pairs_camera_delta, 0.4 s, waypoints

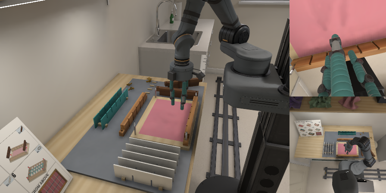R 165 32 1015, 4 87 50, -20 -48 85, 48. Base. Camera 671, -3 -86 -50

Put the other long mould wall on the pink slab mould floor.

position x=-149 y=-18 z=+54 rotation rx=+0.3 ry=-0.2 rz=+0.3 | base forward=+0 left=+0 turn_left=+0.0
